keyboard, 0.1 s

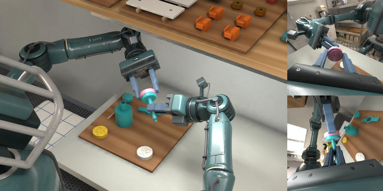R 14 828 958, -83 35 44, 53 75 39, 11. L -2 810 1012, 23 32 -92, -92 39 -9, 46. Base. Camera 1007, -1 63 78, 100 1 0

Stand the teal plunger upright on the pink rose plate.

R> x10 L> z16
